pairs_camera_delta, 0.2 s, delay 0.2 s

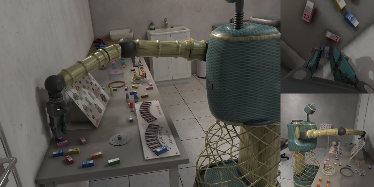R -394 179 1220, -1 95 30, -81 17 -56, 31. Base. Camera 1449, -9 -92 -38

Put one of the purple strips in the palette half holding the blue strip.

position x=-1 y=+5 z=+1 rotation rx=+0.1 ry=-0.1 rz=+0.3 | base forward=+0 left=+0 turn_left=+0.0
